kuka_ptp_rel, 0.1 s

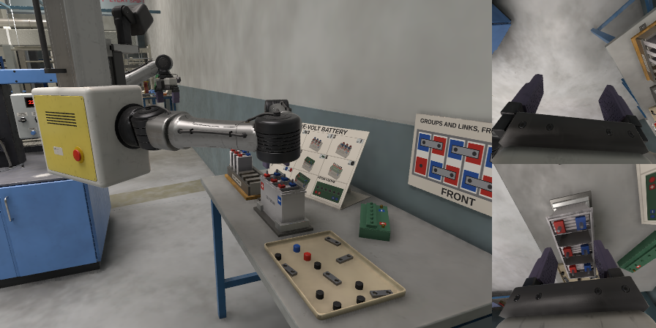R joints 103 91 -99 125 93 -92 -18, 354 -454 189, 2 2 -100, 78 -63 0, 62. L joints 99 39 -71 88 97 -115 52, 548 232 367, 0 0 -100, 0 -100 0, 94. Torso joints 281. Base. Camera -564 -929 477, 81 52 -27, 54 -84 -3

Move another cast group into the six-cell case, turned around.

R: PTP_REL {A1 -0.77, A2 -4.22, A3 0.30, A4 -0.88, A5 0.22, A6 0.87, A7 3.27}
